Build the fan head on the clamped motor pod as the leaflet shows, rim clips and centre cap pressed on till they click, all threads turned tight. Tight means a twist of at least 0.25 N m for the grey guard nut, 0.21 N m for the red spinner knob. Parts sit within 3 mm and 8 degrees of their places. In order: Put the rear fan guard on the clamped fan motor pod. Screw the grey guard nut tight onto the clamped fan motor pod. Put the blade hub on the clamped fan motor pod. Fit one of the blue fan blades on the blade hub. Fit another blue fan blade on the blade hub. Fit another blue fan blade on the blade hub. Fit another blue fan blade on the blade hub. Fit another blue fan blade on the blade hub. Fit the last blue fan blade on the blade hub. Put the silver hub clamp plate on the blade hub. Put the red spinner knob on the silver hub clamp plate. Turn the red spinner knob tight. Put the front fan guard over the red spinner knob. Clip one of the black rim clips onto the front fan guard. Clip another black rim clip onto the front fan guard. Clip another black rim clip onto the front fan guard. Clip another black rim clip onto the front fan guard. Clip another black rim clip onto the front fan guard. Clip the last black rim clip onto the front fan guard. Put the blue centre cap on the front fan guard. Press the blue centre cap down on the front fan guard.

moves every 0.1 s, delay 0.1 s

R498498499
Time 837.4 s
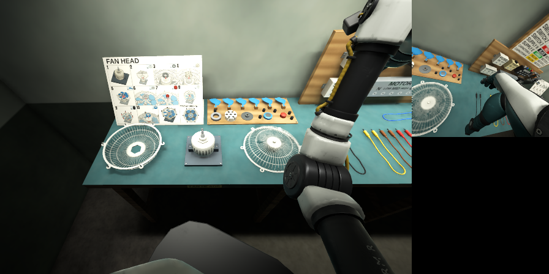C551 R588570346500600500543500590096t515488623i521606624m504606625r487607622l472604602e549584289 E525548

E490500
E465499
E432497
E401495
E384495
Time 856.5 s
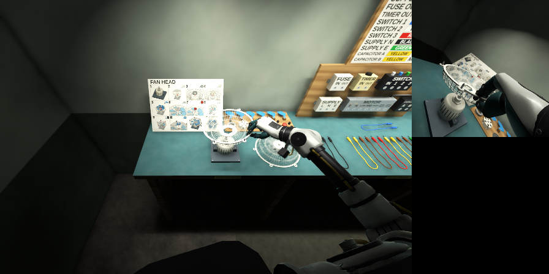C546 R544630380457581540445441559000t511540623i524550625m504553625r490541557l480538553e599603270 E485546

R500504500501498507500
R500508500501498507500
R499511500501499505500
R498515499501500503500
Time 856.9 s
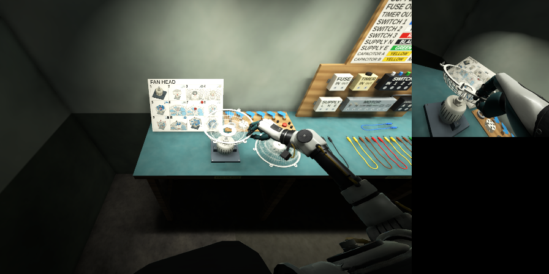C546 R544633380449576540449436557000t511540623i524550625m504553625r490541557l480538553e598603271 E485546

R498518499
R498521499
R498521500
R498519500
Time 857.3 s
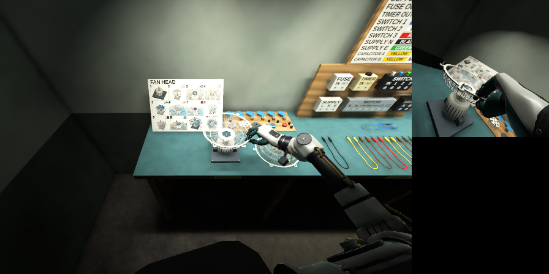C546 R544642380448575541450435557000t511540623i524550625m504553625r490541557l480538553e594608271 E485546

R499516499
R499511499
R499506499
R499502499
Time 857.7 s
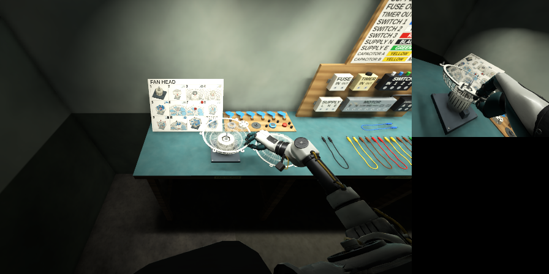C546 R544648380448575541450435557000t511540623i524550625m504553625r490541557l480538553e591611271 E485546

R499500499
hold
hold
hold
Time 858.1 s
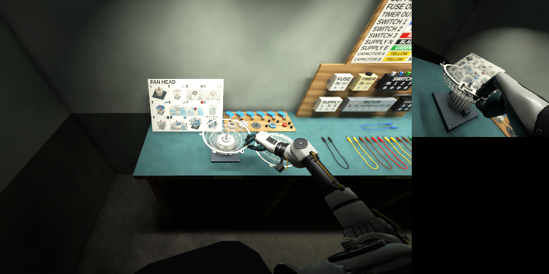C546 R544649380448575541450435557000t511540623i524550625m504553625r490541557l480538553e590611271 E485546

hold
hold
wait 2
R499499499500499500500
R499500499
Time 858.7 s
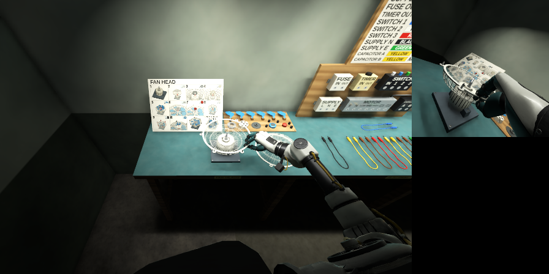C546 R544649380448575541450435557000t511540623i524550625m504553625r490541557l480538553e590611271 E485546

R499500500500499500500
R499500500
R499500499
hold
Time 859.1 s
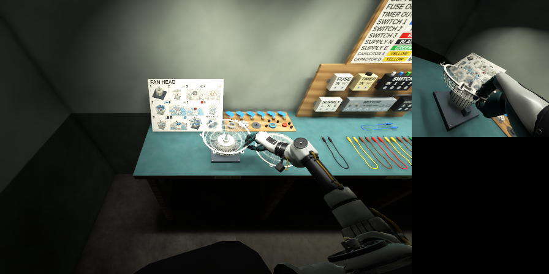C546 R544650380448576540449435557000t511540623i524550625m504553625r490541557l480538553e590612272 E485546

hold
R500498499
hold
R499499500
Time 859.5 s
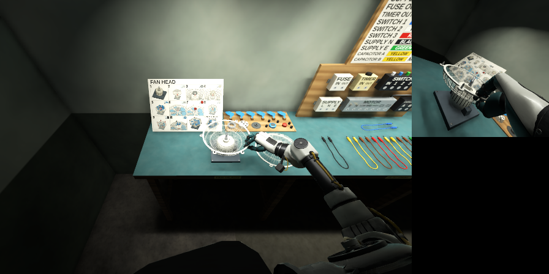C546 R544651380448576540449435557000t511540623i524550625m504553625r490541557l480538553e590611272 E485546

hold
hold
R498498499
R498499499
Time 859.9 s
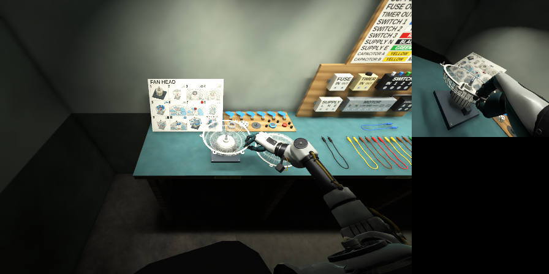C546 R544651381448576540449435557000t511540623i524550625m504553625r490541557l480538553e590612272 E485546

R499500499
hold
hold
R499498499
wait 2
Rt505513496i498494498m500493497l500500501
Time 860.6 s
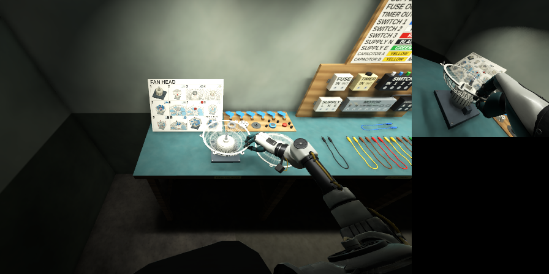C546 R544651380448576540449435557000t511540623i524550625m504553625r490541557l480538553e589612272 E485546

Rt500499500i500499500m500499500l500500501
Rt500498500i500502500m500502500l501500500
Rt501496500i500504500m500504500l501500500
Rt502490500i501513499m500511499r500499502l500500501
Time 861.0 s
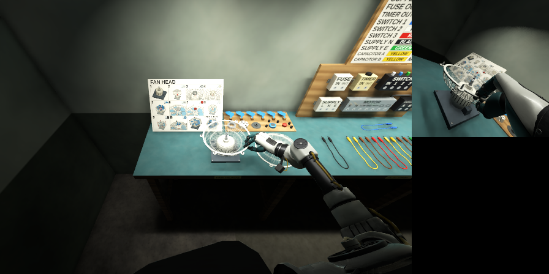C546 R544651380448576540449435557002t511537623i524552626m504556625r490542557l480538554e590612272 E485546

Rt504475501i500524500m500525499r500499504l500500503
Rt503473501i501529500m501524500r500499503
Rt502482500i499522500m501519500r500500506
Rt501492500m501508500l500500502
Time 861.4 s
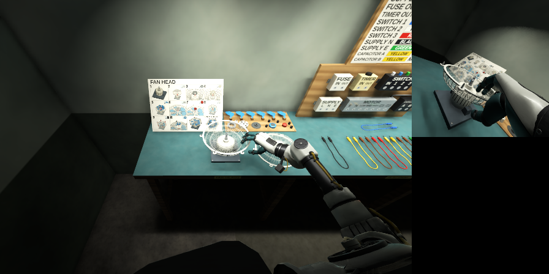C546 R544651380448576540449435557056t514511624i525582626m505581625r491540561l479538557e589612272 E485546

Ri499503500m501503500
Rr499500502
Rl500501501
R501495498r500500501
R506488494l500501501
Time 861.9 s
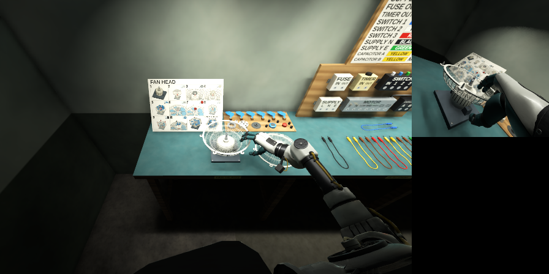C546 R544651380448575540449435557061t515508624i524585626m506584625r490540566l479539559e590611272 E485546

R513479491498500499500
R518473491497500497500
R522468495494501495500
R528462502490502492500
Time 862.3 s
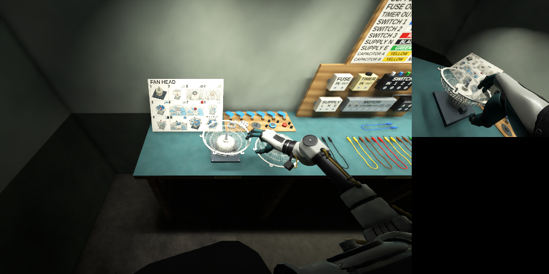C546 R552641377451579537447440560061t515508624i524585626m506584625r490540566l479539559e600600270 E485546

R531459507488503490500
R530460508489504490500
R524466506491504491500
R517474504493504493500
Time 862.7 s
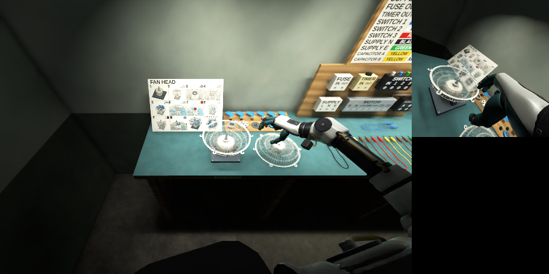C546 R564627379464590526444457571061t515508624i524585626m506584625r490540566l479539559e609584273 E485546

R509485502496503496500
R504493501
hold
hold
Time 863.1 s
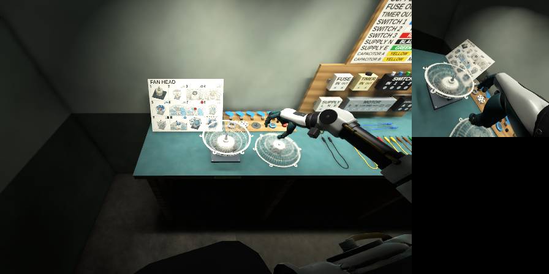C546 R567623380467592523444461574061t515508624i524585626m506584625r490540566l479539559e610580274 E485546

hold
B500499501
B499497504
R499498499 B498493509
B497489513
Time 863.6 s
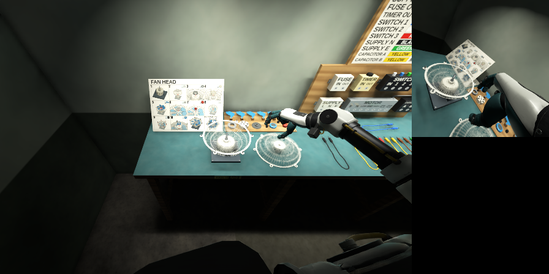C546 R568623380467592523444461573061t515508624i524585626m506584625r490540566l479539559e611580274 E485546

B496484518
B495481522
B495477527
B494474530
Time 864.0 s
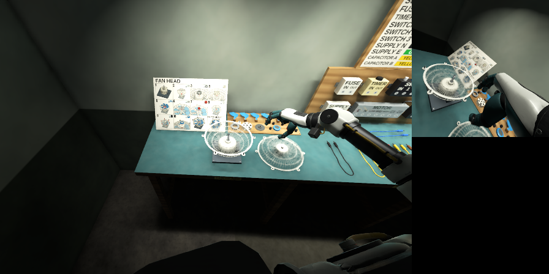C546 R568623380467592523444461574061t515508624i524585626m506584625r490540566l479539559e610580274 E485546

B493471534
B492469538
B492465541
B492463544
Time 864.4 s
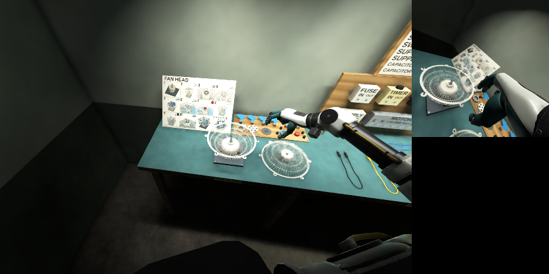C546 R568623380467592523444461573061t515508624i524585626m506584625r490540566l479539559e611580274 E485546

B492461547
B491459549
B490456551
B490456552
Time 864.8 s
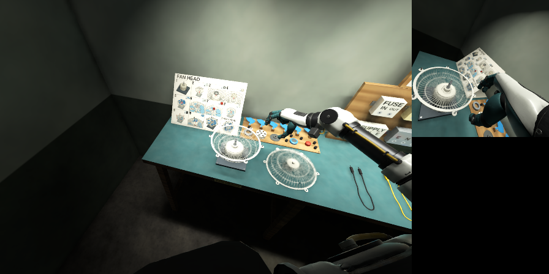C546 R568623380467592523444461573061t515508624i524585626m506584625r490540566l479539559e610580274 E485546

B490455552
B491455553
B491454554
B490455553
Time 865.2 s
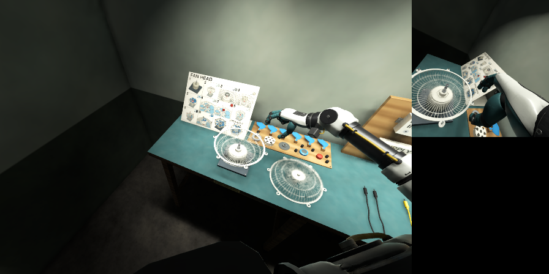C546 R567623380467592523444461573061t515508624i524585626m506584625r490540566l479539559e610580274 E485546

B490456552
B491457551
B491458550
B491459548
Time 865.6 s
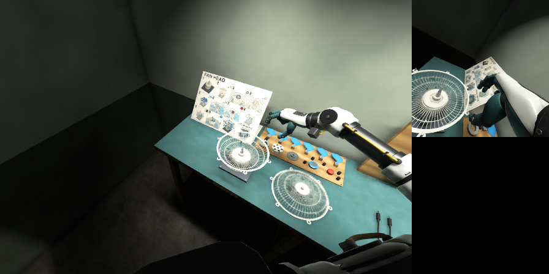C546 R567623380467592523444461573061t515508624i524585626m506584625r490540566l479539559e610580274 E485546

B491461546
B492464542
B492467540
B493469536
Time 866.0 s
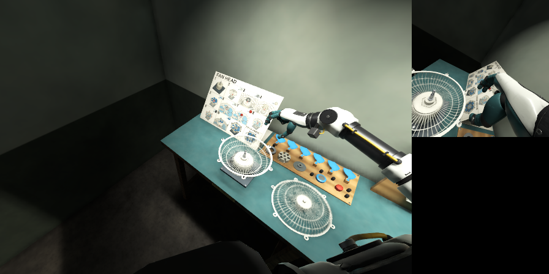C546 R567623380467592523444461573061t515508624i524585626m506584625r490540566l479539559e609580274 E485546

B493472533
B494475529
B495479525
B496483521
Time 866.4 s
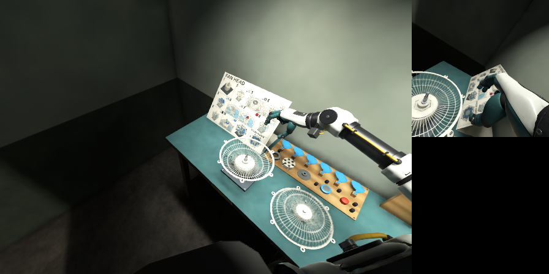C546 R567623380467592523444461573061t515508624i524585626m506584625r490540566l479539559e609580274 E485546

B497487517
B498490511
B498494506
hold
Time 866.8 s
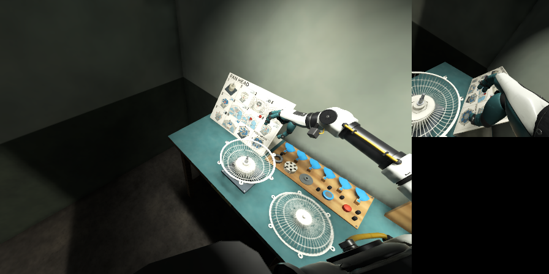C546 R567623380467592523444461573061t515508624i524585626m506584625r490540566l479539559e610580273 E485546

hold
hold
hold
hold
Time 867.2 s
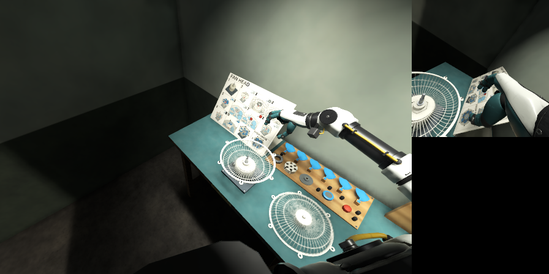C546 R567623380467592523444461573061t515508624i524585626m506584625r490540566l479539559e610580274 E485546

R500496500499502499500
R502495500497504498500
R510511499493508495500
R518531499490513493500
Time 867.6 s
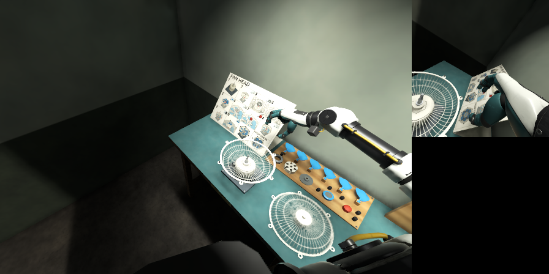C546 R569624380472594521447467578061t515508624i524585626m506584625r490540566l479539559e610580273 E485546

R523545499489516492500
R524548499490516491500
R524550499491516491500
R522551499491517491500
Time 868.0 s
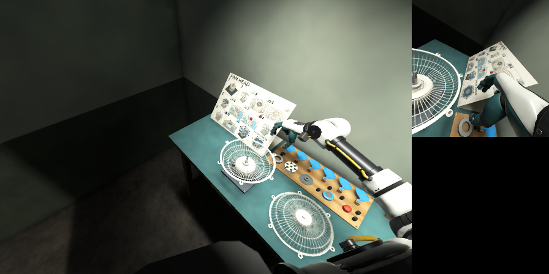C546 R580644379486598511464484592061t515508624i524585626m506584625r490540566l479539559e602596272 E485546

R517550502492517490500
R511547505492515490500
R504536505494510493500
R500523503496506496500
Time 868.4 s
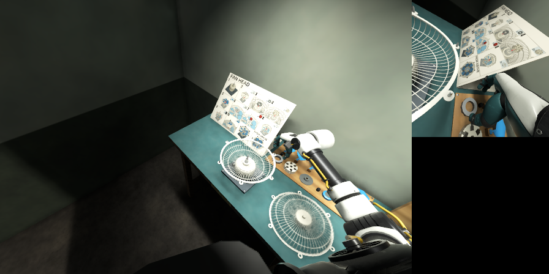C546 R586663380498600501482498598061t515508624i524585626m506584625r490540566l479539559e588612276 E485546

R499511501499503497500
R499505500
hold
R499499499500500500500
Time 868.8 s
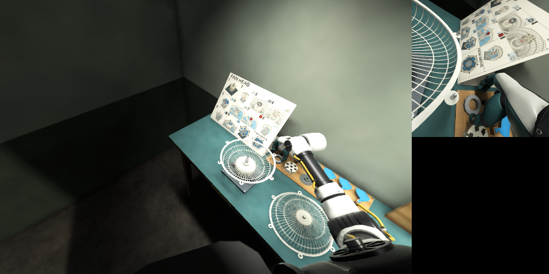C546 R586667381500600500484500599061t515508624i524585626m506584625r490540566l479539559e584614277 E485546

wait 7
R500498499
R501498499
hold
hold
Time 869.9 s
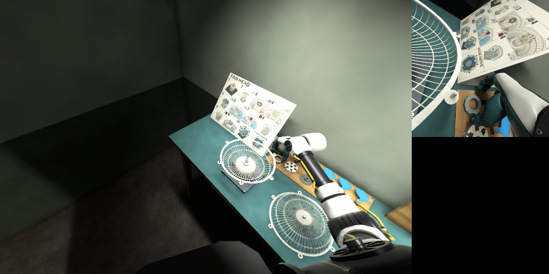C546 R587667381500600500484500599061t515508624i524585626m506584625r490540566l479539559e585614277 E485546

hold
R500499499
R502501498
R502505498
R501508499
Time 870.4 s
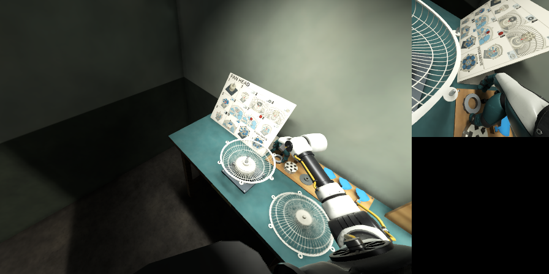C546 R588668380500600500484500599061t515508624i524585626m506584625r490540566l479539559e585614277 E485546

R499511499
R498512499
R499510499
R499506500
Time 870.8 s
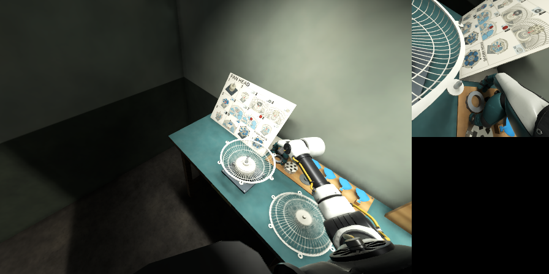C546 R587673380500600500484500599061t515508624i524585626m506584625r490540566l479539559e582615277 E485546

R500503499
R499500499
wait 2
Rt500505500i500496500m500495500
hold
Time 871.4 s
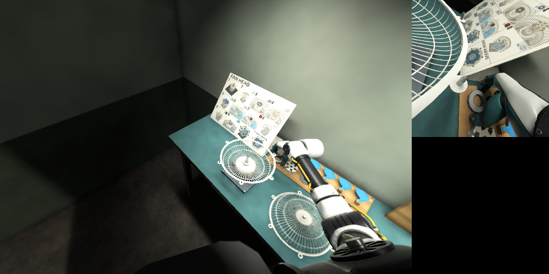C546 R588674380500600500484500599061t515509624i524585626m506584625r490540566l479539559e582616277 E485546

Rt500505500i500496500m500495500
Rt500504500i500495500m500495500
Rt500504500i500495500m500495500
Rt500504500i500495500m500495500
